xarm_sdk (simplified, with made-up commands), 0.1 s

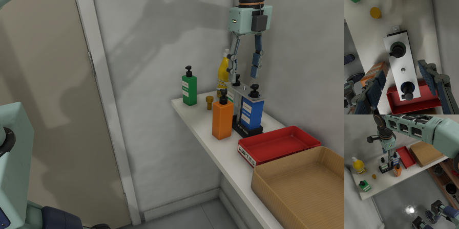R 678 114 182, 0 0 -100, 99 -11 0, 67. Camera 213 -367 421, 36 79 -50, 89 -44 -6
arm.set_servo_cartesian([677.8, 113.8, 181.9, 179.8, -0.2, 83.8])
arm.set_gripper_position(415)

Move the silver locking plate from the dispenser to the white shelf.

arm.set_servo_cartesian([676.2, 103.9, 162.9, 179.9, 0.0, 82.5])
